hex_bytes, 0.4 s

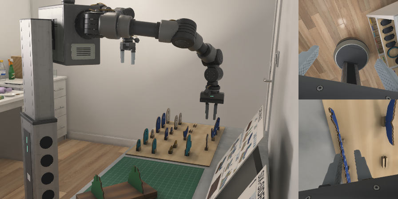R 308 393 1549, -1 100 0, -97 -1 26, 24. L -131 183 2066, 0 100 0, 59 0 -81, 110. Base. Camera 515, 1 20 98, 100 -3 0

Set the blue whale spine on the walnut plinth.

5667108B080B7EE8ACC71800800800800800800000800800800
